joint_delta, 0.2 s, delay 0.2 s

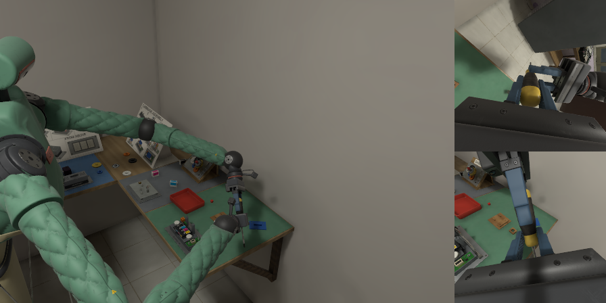R joints 41 57 -57 106 -110 24 -32, 827 -241 217, 62 63 -47, 79 -50 36, 27. L joints 67 15 -77 77 -81 59 10, 834 -212 241, -13 -68 -72, -60 -52 61, 29. Torso joints 876. Base. Camera 285 -1253 1177, 37 79 -49, 92 -40 4

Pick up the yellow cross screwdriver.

R499498500499497498500525 L500499501499502501499471 B500500500
